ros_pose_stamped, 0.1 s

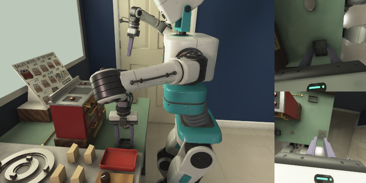R 365 -321 364, 20 0 -98, 1 -100 0, 28. L 317 156 18, 0 0 -100, -100 -8 0, 56. Base. Camera 169 871 592, 11 -92 -38, -99 -12 -1
right_pose: {position: {x: 0.3655, y: -0.3207, z: 0.3644}, orientation: {x: 0.995, y: 0.003, z: 0.099, w: 0.000}}
right_gripper: {position: 0.0278}
left_pose: {position: {x: 0.3174, y: 0.1558, z: 0.0181}, orientation: {x: 0.735, y: -0.678, z: -0.002, w: 0.002}}
left_gripper: {position: 0.0556}
base: {forward: 0.0000, left: 0.0000, turn_left: 0.000}

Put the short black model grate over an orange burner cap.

left_pose: {position: {x: 0.3174, y: 0.1558, z: 0.0256}, orientation: {x: 0.735, y: -0.678, z: -0.002, w: 0.002}}
left_gripper: {position: 0.0456}
base: {forward: -0.0001, left: 0.0000, turn_left: 0.000}
